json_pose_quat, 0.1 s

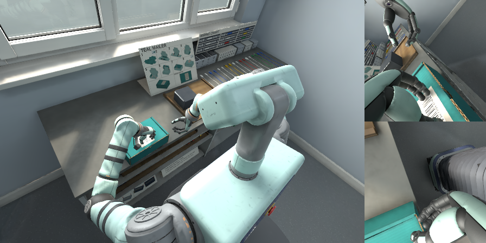R 443 -123 860, 72 46 -52, -57 -4 -82, 16, tips 13 25 105, 18 54 105, 3 53 105. L 477 11 801, 7 0 -100, -5 100 0, 40, tips 12 -13 105, 17 -66 105, 4 -65 105. Base. Camera 44 280 1537, 44 -50 -75, -63 -76 14
{"right": {"position": [0.443, -0.123, 0.860], "rotation": [0.457, -0.699, 0.522, -0.173], "gripper": 0.016, "thumb": [0.013, 0.025, 0.105], "index": [0.018, 0.054, 0.105], "middle": [0.003, 0.053, 0.105]}, "left": {"position": [0.477, 0.011, 0.801], "rotation": [0.037, -0.026, 0.999, 0.000], "gripper": 0.040, "thumb": [0.012, -0.013, 0.105], "index": [0.017, -0.066, 0.105], "middle": [0.004, -0.065, 0.105]}, "base": [0.000, 0.000, 0.000]}

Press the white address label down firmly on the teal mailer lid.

{"right": {"position": [0.444, -0.123, 0.859], "thumb": [0.013, 0.026, 0.105], "index": [0.018, 0.055, 0.105]}, "left": {"position": [0.478, 0.012, 0.799], "rotation": [0.036, -0.026, 0.999, 0.001], "thumb": [0.013, -0.013, 0.105], "index": [0.018, -0.067, 0.105]}}
